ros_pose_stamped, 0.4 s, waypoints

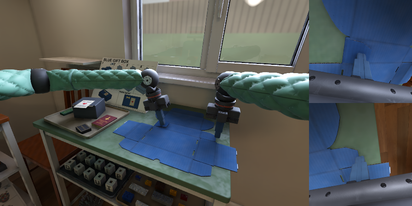R 872 -363 786, 0 0 -100, 11 -99 0, 0. L 846 -123 780, 5 -34 -94, 10 -93 34, 0. Base. Camera 306 -401 1121, 80 48 -37, 52 -85 2
right_pose: {position: {x: 0.8722, y: -0.3625, z: 0.7862}, orientation: {x: -0.998, y: -0.056, z: -0.001, w: 0.000}}
right_gripper: {position: 0.0000}
left_pose: {position: {x: 0.8457, y: -0.1233, z: 0.7803}, orientation: {x: 0.983, y: 0.055, z: 0.016, w: 0.172}}
left_gripper: {position: 0.0000}
base: {forward: 0.0000, left: 0.0000, turn_left: 0.000}

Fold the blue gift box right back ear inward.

right_pose: {position: {x: 0.8730, y: -0.3723, z: 0.7852}, orientation: {x: -0.998, y: -0.056, z: -0.001, w: -0.001}}
right_gripper: {position: 0.0005}
left_pose: {position: {x: 0.8448, y: -0.1231, z: 0.7726}, orientation: {x: 0.984, y: 0.056, z: 0.011, w: 0.171}}
left_gripper: {position: 0.0005}
